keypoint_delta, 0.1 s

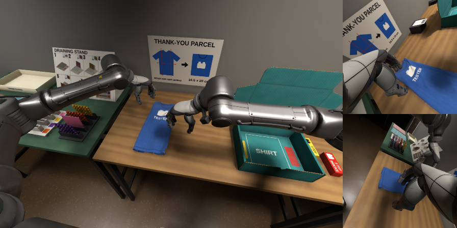R 36 463 379, -1 100 -2, -88 1 48, 59, tips 12 13 134, 25 88 135, 7 88 135, -11 89 131. L -126 470 574, 4 100 -4, -70 0 -72, 59, tips 12 -13 134, 25 -88 135, 7 -88 135, -12 -89 131. Base. Head 10 45. Camera 1441, 0 71 70, 100 0 0

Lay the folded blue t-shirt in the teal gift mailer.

R497509519497500488500500509t500499500i500500500m500501500r500500500 L495510499504500492502501505t500500500i500500500m500500500r500500500 B500500500
